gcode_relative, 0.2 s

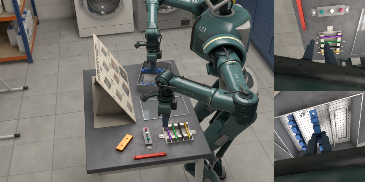R 345 -86 883, 0 -1 -100, -14 -99 1, 13. L 290 392 951, 0 0 -100, -13 -99 1, 26. Base. Camera 307 1523 1968, 6 -79 -60, -100 -4 -5

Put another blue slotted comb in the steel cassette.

T1 G91 G1 X0.2 Y-0.3 Z-13.6 A0.0 B0.0 C0.0 S0.0
